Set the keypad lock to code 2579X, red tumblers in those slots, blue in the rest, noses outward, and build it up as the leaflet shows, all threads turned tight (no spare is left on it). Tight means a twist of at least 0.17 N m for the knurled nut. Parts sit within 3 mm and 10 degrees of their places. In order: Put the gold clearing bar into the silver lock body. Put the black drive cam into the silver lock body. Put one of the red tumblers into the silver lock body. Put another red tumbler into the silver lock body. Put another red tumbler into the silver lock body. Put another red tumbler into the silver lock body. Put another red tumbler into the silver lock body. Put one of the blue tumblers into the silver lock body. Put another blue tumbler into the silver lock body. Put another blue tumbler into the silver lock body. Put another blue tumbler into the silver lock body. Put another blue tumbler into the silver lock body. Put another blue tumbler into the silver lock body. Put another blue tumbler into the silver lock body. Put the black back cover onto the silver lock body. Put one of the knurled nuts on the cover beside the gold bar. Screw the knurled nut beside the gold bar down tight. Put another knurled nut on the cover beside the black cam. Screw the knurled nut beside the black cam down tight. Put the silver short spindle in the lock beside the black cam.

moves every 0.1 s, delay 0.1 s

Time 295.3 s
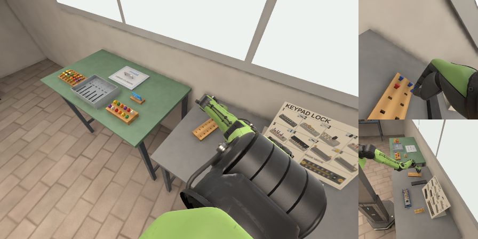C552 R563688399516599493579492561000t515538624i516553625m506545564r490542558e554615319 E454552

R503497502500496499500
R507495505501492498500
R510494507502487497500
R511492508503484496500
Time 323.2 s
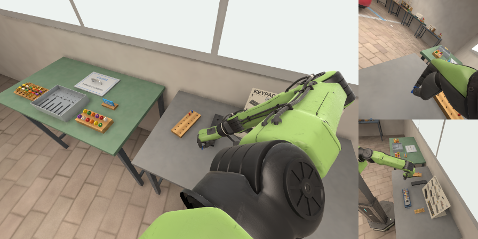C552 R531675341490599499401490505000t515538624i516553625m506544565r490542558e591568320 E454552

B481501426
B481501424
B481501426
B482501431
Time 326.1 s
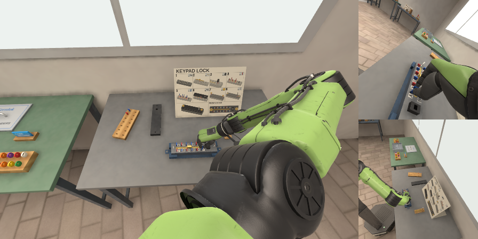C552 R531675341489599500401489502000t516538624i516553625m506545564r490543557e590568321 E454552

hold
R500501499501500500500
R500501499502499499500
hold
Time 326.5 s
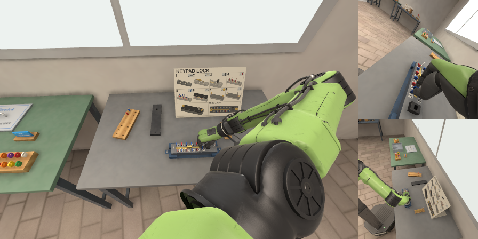C552 R531675341489599501401489502000t516538624i516553625m506545564r490543557e591568321 E454552

hold
R499500499
hold
hold
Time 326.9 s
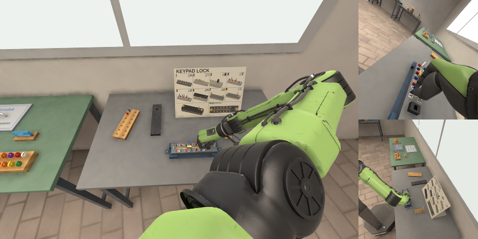C552 R531675341490599502401490501000t516538624i516553625m506545564r490543557e591568321 E454552

hold
R500501500
R500503500
R500504500
Rt500507498
R499501500
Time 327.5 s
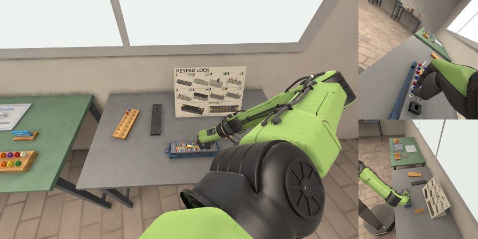C552 R531675341490599502401490501000t516538624i516553625m506545564r490543557e591568321 E454552

hold
hold
hold
hold
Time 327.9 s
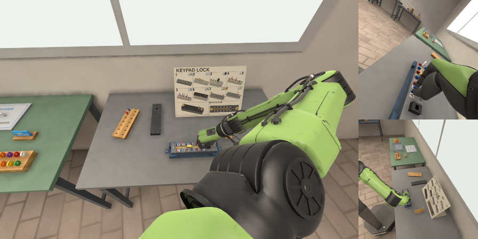C552 R530675341490599502401490501000t515538624i516553625m506545564r490543557e591568321 E454552

hold
R500502500
R500506500e500507499
R500510500e500511499
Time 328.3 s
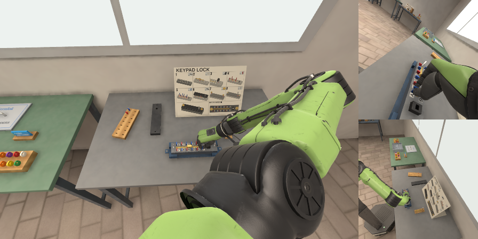C552 R530675341490599502401490501000t515538624i516553625m506545564r490543557e591568321 E454552

R500509500e500509500
hold
hold
hold
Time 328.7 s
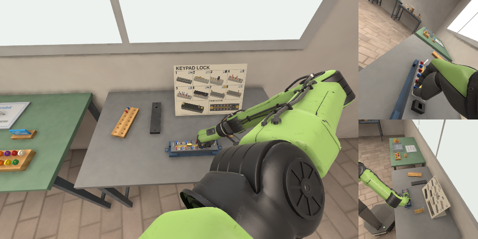C552 R530675341490599502401490501000t515538624i516553625m506545564r490543557e590568321 E454552

Rt501503499i501496499
Rt500501500i500499500
Rt500499500i500501500
Rt500497500i500502499
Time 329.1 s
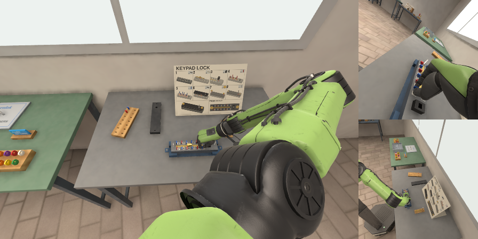C552 R530675341490599502401490501000t515538624i516554626m506545564r490543557e590568321 E454552

Rt500495500i500503499
Rt500496500
Rt500496500
Rt500496501
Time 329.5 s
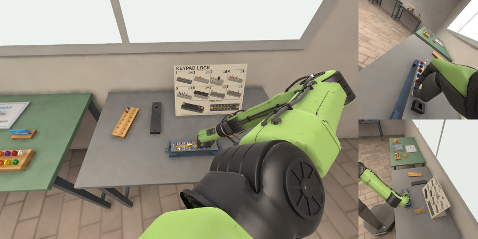C552 R530675341490599502401490501000t515536623i516557625m506545564r490543557e591568321 E454552

Rt500496501
hold
hold
Rt500496501
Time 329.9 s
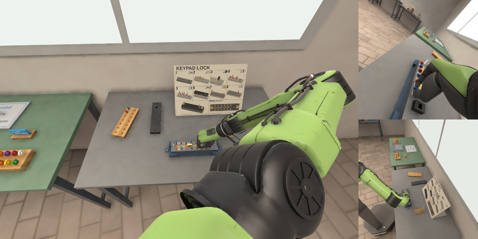C552 R530675341490599502401490501001t515535623i516557625m506545564r490543557e591568321 E454552

R500498500
R500492500e501492499
R500484500t500498501i499502501m500500501r500500501e500484499
R500478499t500502500i499503500m500500502r500498504e500479500
R500478499m500498505r500499505e501478499
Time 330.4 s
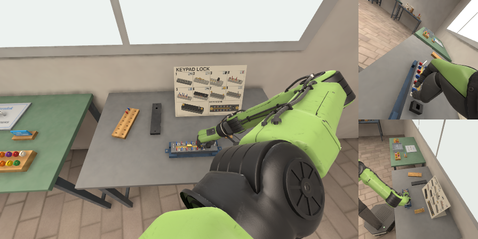C552 R530675341490599502401490501005t515531624i516558625m506545565r490543557e590568321 E454552

R500483499i500501500m500499504r500499505e501484499
Rr500499505
Rm500500502
Rm500500502
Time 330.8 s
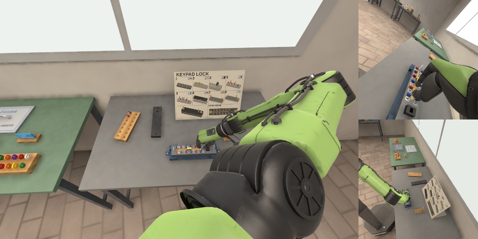C552 R531675341490599502401490501003t515534624i516560625m506544569r490541564e591568321 E454552

Rm500500502
Rm500500502
Ri500501500m500500502
Rt500494502i500508502m499500507
Rt500480503i501523503m499503523
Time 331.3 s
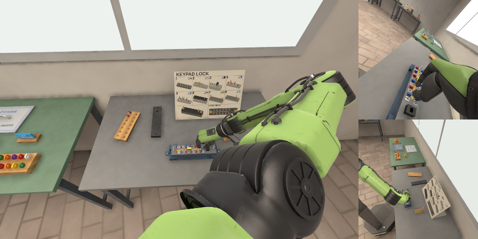C552 R531675341490599502401490501003t515534624i516560626m507543572r490540566e591568321 E454552

Rt500466501i504534501m498525544
Rt501464497i505533497m500557543
Rt501474496i506522496m501557525
Ri505511497m502531505
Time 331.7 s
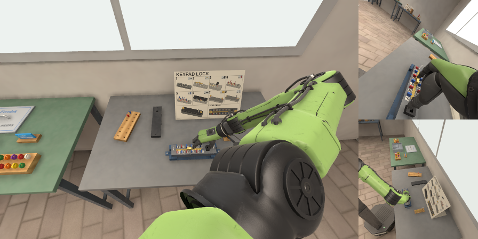C552 R530675341490599502401490501066t515501626i519595627m504570620r490540566e591568321 E454552

Ri503504499m501513500
hold
R500499502t500504501i500494501m500495500
R498497511503501499500t499511501i500489501m500489499
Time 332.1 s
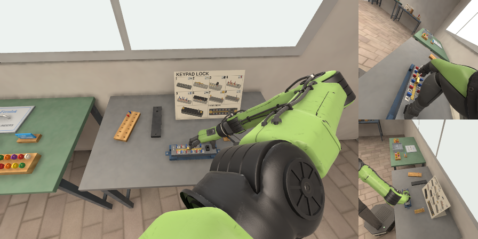C552 R530675341490599502401490501096t516488623i524606624m506605626r490540566e591568321 E454552

R496495522505501499500t499508501i500494500m500490499
R494491534508502499500t500506500i500496500m500495500
R494488543510502498500t500502500i500499500m500499500
R494485547511503497500t500506501i500496501m500497501r500500499
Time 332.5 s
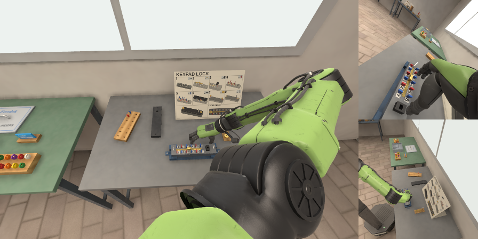C552 R529674348491599507400491501083t515497624i524596625m506594625r490540566e589567323 E454552

R496484547510504497500t500501500i501500500m500499500r500500501
R498483547510506498500t500504500i500499500m500498500r500500499
R503483545508507498500t500506500i500498500m500497500r500500497
R512489538504510497500t500499500i500499500m500501500r500500501
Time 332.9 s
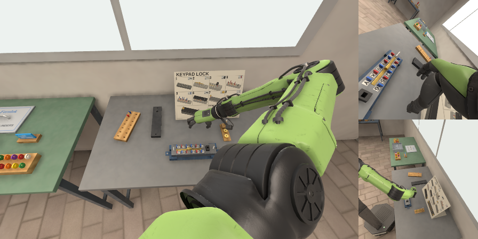C552 R528666370496597524400494507077t515502625i524594626m506592625r490540566e586564327 E454552

R519496528500512496500r500500502
R520504511497510497500
R517509497495507498500m500501500
R510507493
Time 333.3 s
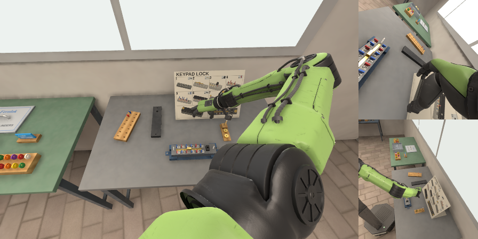C552 R534664382504597525402498521077t515501625i524593626m506593625r490540566e583562329 E454552

R503502497
hold
hold
B501500501
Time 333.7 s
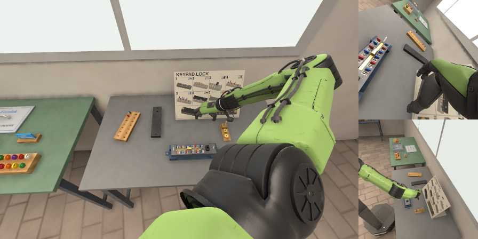C552 R537666381505597522403500524077t515501625i524593626m506593625r490540566e584562329 E454552

B508500511
B519500528
R497501501 B532501548
R494501503 B541502562
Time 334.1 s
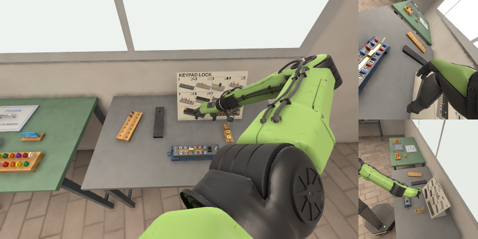C552 R536665381505597523403499524077t515501625i524593626m506593625r490540566e582563330 E454552

R493501504 B545503568
B544503566
B539502558
B529502543
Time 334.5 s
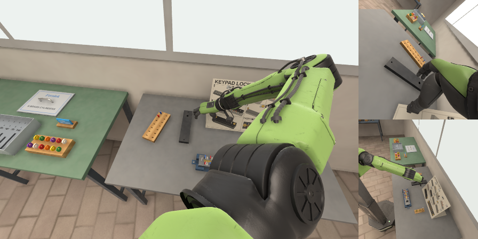C552 R537666380506597522403500524077t515501625i524593626m506593625r490540566e584562327 E454552

B517501526
R503500498
R505500498
hold
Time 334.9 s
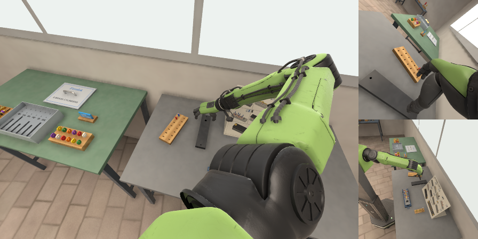C552 R537666380506597522403501524077t515501625i524593626m506593625r490540566e585562328 E454552

R501499499
hold
hold
hold
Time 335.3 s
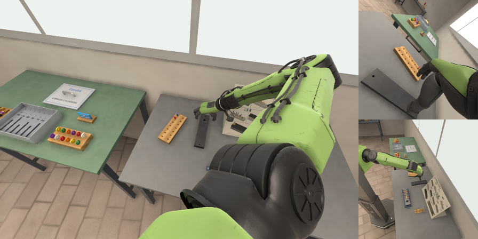C552 R537666381505597522403500524077t515501625i524593626m506593625r490540566e583562329 E454552

hold
R501500499
R500504500e500504500
R499511500e500511500
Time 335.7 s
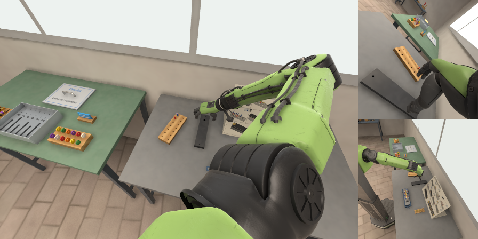C552 R537666381505597522403500524077t515501625i524593626m506593625r490540566e583562329 E454552

R499520500e501519499
R500526500e502524498
R500528501e502526498
R499527501e501524499
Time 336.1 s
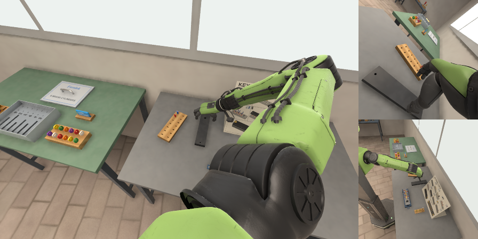C552 R537666380505597522403500524077t515501625i524593626m506593625r490540566e584563328 E454552

R498526502e501523499
R498524502e500522500
R498519502e497519503
R499511502e497511503
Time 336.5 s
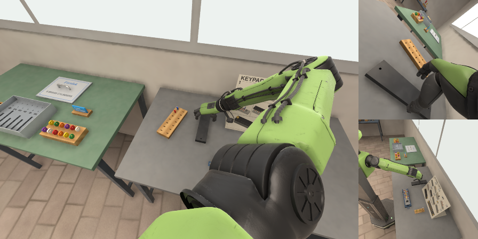C552 R537666380506597523403500524077t515501625i524593626m506593625r490540566e584563328 E454552

hold
R500499499
hold
hold
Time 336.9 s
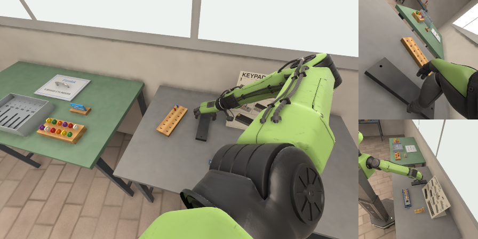C552 R537665381505597522403500524077t515501625i524593626m506593625r490540566e583562329 E454552

hold
R500504500e500504500
R500511499e500511500
R500519499e501518499
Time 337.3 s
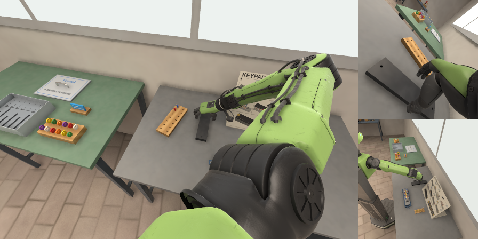C552 R537666381505597522403500524077t515501625i524593626m506593625r490540566e584562329 E454552

R500521500e500521500
R500517501e499517501
R499508501e499509501
hold
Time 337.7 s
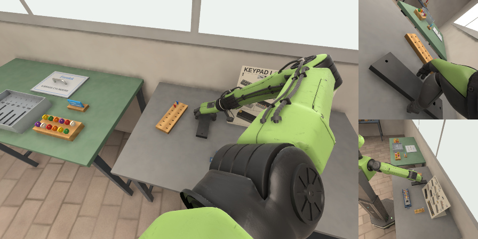C552 R537666380505597522403500524077t515501625i524593626m506593625r490540566e584562328 E454552

hold
hold
hold
Rt500502500i500498500m500497500
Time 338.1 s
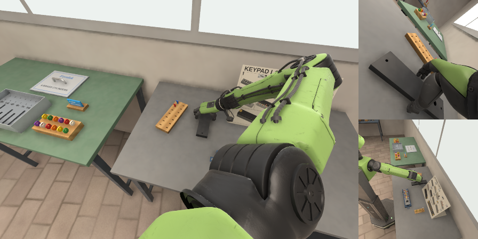C552 R537665381505597522403500524077t515501625i524593626m506593625r490540566e584562329 E454552

Rt500503500i500496500m500495500
Rt500503500m500495500
Rt500503500i500496500m500495500
Rt500503500i500496500m500495500
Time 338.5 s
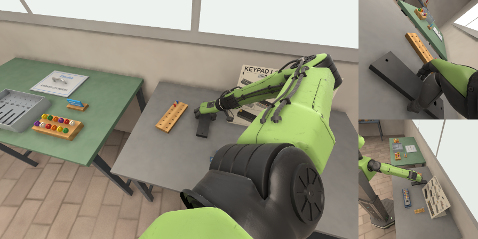C552 R537666381505597522403500524071t515503625i524590626m506588625r490540566e584562329 E454552

Rt500503500i500496500m500495500
Rt500503500i500496500m500495500
Rt500503500i500496500m500495500
Rt500503500i500496500m500495500
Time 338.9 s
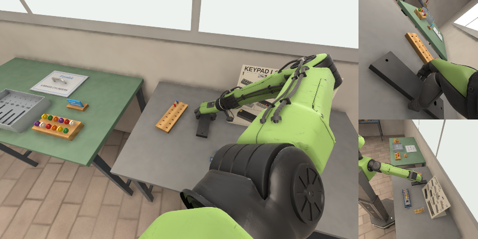C552 R537666381505597522403500524061t515507625i524584626m506582625r490540566e584562329 E454552

Rt500504500i500495500m500501500
Ri500495500
Rt500499500i500495500
Rt500507499i499496499m500495499r500500499
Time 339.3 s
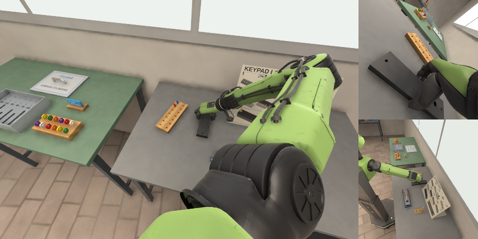C552 R537666381505597522403500524057t515509625i524580626m506582625r490540566e583562329 E454552

Rt501518498i499492499m500489498r500500497
Rt502528496i499488498m500486497
Rm500488497r500500497
Rt502528496i499485498m500486497r500500497
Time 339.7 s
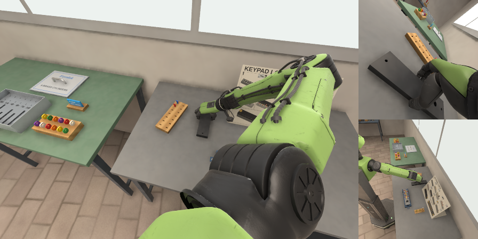C552 R537666381505597522403500524053t515511624i524579625m506579625r490540563e584562329 E454552

hold
Rt501527495r500500497
hold
R500497500r500501497e500497500
R500490500e500490500
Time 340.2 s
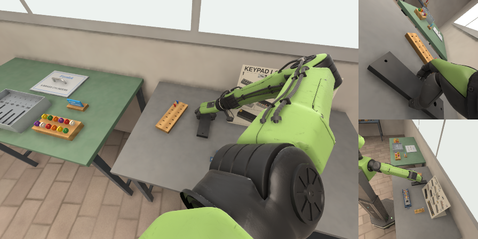C552 R537666381505597522403500524052t515511625i524578626m507578625r490540559e584562329 E454552

R500482500e500482500
R500475499t502528495r500501498e499477501
R500469498e497474503
R500470498e498474502
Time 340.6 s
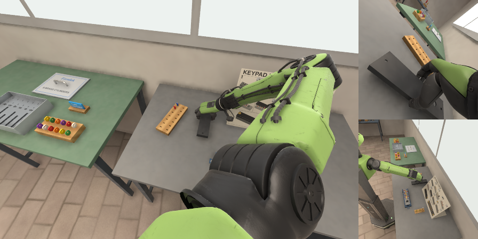C552 R537665381505597522403500524052t515511624i524578626m507578625r490542557e583562329 E454552

R501472498e499476501
R501473498e500477500
R501473497e500477500
R501473497e500477500
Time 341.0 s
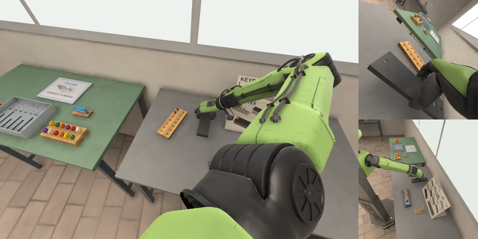C552 R536665381505598521403500523052t515511624i524578626m507578625r490542556e583561329 E454552

R501473497e500477500
R501475498e500478500
R501480498e502480498
R501488498e502488498
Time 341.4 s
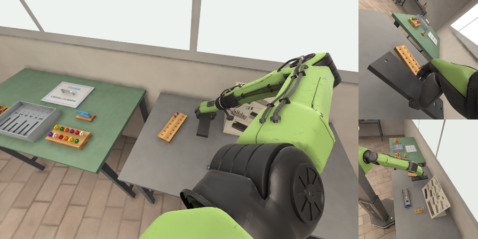C552 R536665381505598521403500523052t515511624i524578626m507578625r490542556e583561329 E454552

hold
hold
hold
R499499500
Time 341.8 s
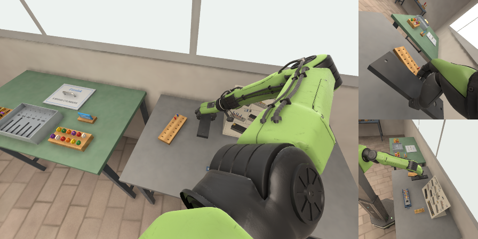C552 R537666381505597522403500524052t515511624i524578626m507578625r490542556e584562329 E454552

hold
R498499498500502500500
R495501497501505501500
R492503495501510503500
